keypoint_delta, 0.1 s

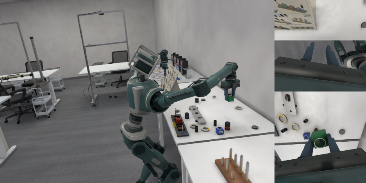R 569 529 1245, 0 100 2, 98 -1 22, 39. L 221 485 1860, -1 100 0, -18 0 -98, 35. Base. Camera 747, -3 32 95, 99 11 0

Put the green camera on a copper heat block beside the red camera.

R500500500509499502490499498 L500500500 B499493451
